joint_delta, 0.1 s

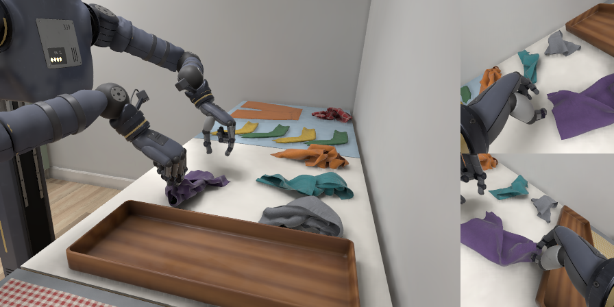R joints 45 45 -68 125 25 -75 74, 467 -98 70, 1 18 -98, 100 7 2, 0, tips 16 41 123, 16 56 125, 7 45 63, -10 43 56, -22 42 51. L joints 58 47 -77 119 32 -68 80, 509 111 83, 2 -22 -98, -100 0 -2, 23, tips 15 -21 124, 15 -73 125, 7 -44 74, -10 -40 66, -21 -39 59. Torso joints 659. Base. Camera 781 -744 401, -25 91 -34, 96 28 4

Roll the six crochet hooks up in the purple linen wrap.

R495513514507517522504500t500510496i502489496m500500500r500499500l501499500 L503509502517508486500505t501503500i500496500m500500499r500500500l500500500 B500500500
